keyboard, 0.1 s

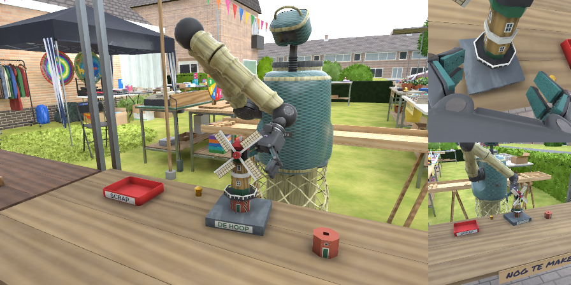R 119 307 834, -54 68 -50, -68 0 73, 112. Camera 437, -1 25 97, 100 2 0

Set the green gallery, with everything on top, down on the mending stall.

> d5 f4 s9 k2 e4 j2
